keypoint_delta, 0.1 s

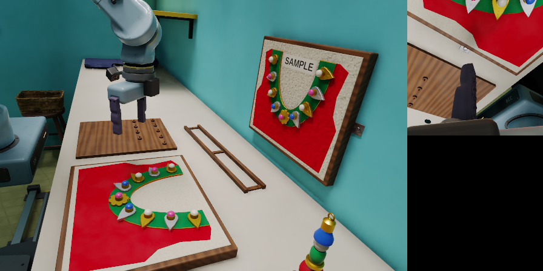R -128 220 564, 2 100 0, -40 0 -92, 72. Base. Camera 385, 3 41 91, 100 -8 0

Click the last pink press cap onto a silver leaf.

done
